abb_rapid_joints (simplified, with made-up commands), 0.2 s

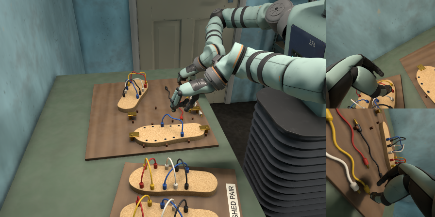R joints 53 69 -66 133 62 -116 110, 431 -283 49, 0 -42 -91, 100 -3 2, 10, tips 13 23 104, 13 55 105, 5 37 63. L joints 100 67 -87 126 69 -86 137, 528 136 207, 25 -19 -95, -95 -25 -20, 15, tips 12 -20 104, 13 -59 105, 5 -37 62. Torso joints 222. Base. Camera 650 758 632, -10 -82 -56, -99 12 0
T_ROB_R: MoveAbsJ [53.3,69.1,-66.4,132.9,62.0,-116.5,109.8], v10, fine, tool0;
T_ROB_R: g_MoveTo 9.7;
T_ROB_R: Set_thumb [12.8,23.4,104.0];
T_ROB_R: Set_index [13.2,54.9,104.9];
T_ROB_R: Set_middle [5.0,36.5,62.5];
T_ROB_L: MoveAbsJ [100.0,67.1,-87.4,126.2,68.9,-85.8,137.1], v10, fine, tool0;
T_ROB_L: g_MoveTo 15.0;
T_ROB_L: Set_thumb [12.2,-20.1,104.4];
T_ROB_L: Set_index [12.8,-58.5,105.2];
T_ROB_L: Set_middle [5.3,-37.0,62.0];
Set_torso [221.5];
Set_base [0.0,0.0,0.0];

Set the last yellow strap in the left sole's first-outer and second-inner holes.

T_ROB_R: MoveAbsJ [52.6,68.5,-66.8,131.9,60.3,-115.5,109.3], v40, fine, tool0;
T_ROB_R: g_MoveTo 11.1;
T_ROB_R: Set_thumb [12.8,23.3,104.1];
T_ROB_R: Set_index [13.2,56.9,104.9];
T_ROB_R: Set_middle [5.1,36.5,62.9];
T_ROB_L: MoveAbsJ [100.1,67.0,-87.3,126.1,69.1,-85.8,137.1], v10, fine, tool0;
T_ROB_L: Set_thumb [12.4,-20.0,104.4];
T_ROB_L: Set_index [12.7,-58.6,105.1];
T_ROB_L: Set_middle [5.2,-37.1,61.9];
Set_base [0.0,0.1,0.0];
